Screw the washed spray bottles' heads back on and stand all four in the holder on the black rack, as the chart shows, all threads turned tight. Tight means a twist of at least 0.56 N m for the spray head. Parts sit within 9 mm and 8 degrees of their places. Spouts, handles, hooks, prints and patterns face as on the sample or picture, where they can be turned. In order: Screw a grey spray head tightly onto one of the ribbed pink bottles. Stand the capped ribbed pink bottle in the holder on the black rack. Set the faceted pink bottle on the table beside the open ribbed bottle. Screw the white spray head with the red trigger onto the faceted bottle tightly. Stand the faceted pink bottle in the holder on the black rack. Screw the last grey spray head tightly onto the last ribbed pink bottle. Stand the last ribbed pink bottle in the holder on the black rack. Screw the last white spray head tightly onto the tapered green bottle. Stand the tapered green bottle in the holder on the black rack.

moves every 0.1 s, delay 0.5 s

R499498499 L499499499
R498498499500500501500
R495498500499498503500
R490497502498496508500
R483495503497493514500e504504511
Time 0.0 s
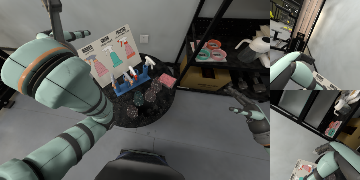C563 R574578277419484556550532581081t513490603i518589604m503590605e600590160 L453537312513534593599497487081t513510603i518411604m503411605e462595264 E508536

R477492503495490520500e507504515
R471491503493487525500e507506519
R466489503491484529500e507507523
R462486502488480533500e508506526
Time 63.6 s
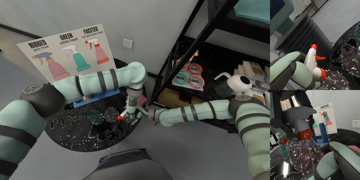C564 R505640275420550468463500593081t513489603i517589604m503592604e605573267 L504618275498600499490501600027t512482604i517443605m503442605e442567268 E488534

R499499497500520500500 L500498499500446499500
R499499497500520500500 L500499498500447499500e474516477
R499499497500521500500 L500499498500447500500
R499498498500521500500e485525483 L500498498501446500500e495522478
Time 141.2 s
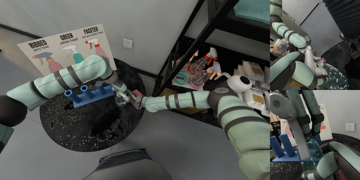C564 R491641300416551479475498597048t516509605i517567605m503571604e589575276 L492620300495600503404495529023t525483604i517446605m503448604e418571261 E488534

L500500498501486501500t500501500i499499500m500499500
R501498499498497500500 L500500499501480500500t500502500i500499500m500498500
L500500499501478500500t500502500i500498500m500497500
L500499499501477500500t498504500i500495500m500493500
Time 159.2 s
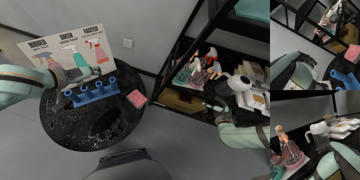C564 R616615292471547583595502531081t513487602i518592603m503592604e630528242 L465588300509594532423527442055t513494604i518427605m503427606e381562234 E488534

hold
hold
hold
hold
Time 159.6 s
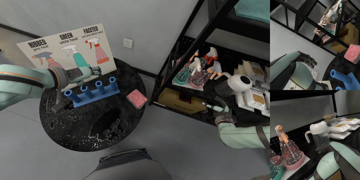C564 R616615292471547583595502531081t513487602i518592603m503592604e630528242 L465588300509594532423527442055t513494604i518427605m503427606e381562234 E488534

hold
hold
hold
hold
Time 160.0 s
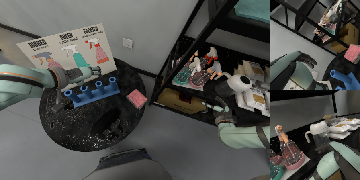C564 R616615292471547583595502531081t513487602i518592603m503592604e630528242 L465588300509594532423527442055t513494604i518427605m503427606e381562234 E488534

hold
hold
hold
hold
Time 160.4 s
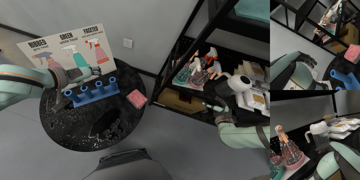C564 R616615292471547583595502531081t513487602i518592603m503592604e630528242 L465588300509594532423527442055t513494604i518427605m503427606e381562234 E488534

done
